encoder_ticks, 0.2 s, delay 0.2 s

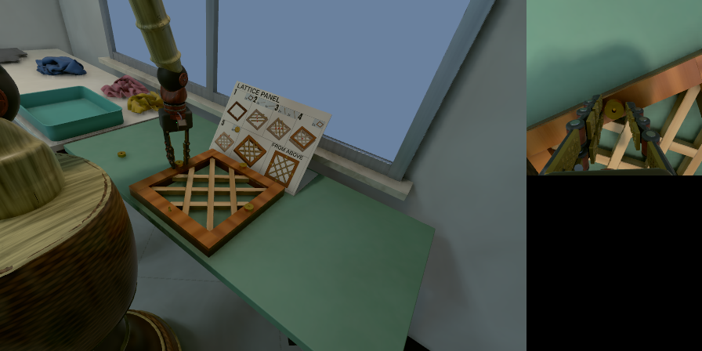R joints -6 10 44 104 0 21 -56, 466 46 65, 0 0 -100, 88 -47 0, 33. Torso joints 249. Base. Camera -67 -546 567, 73 37 -57, 52 -85 12
1981,2166,2552,3235,2049,2283,1411,33,249,0,0,2048

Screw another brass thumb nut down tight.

1980,2168,2551,3234,2047,2286,813,33,249,0,0,2048
